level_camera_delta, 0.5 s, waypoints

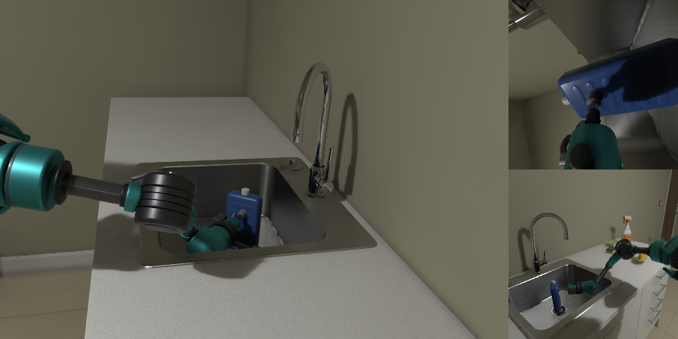R 4 571 1077, 40 -3 92, -9 99 7, 0. Camera 1444, 2 38 92, 100 -6 0

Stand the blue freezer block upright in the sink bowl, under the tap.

R500520500501499500500
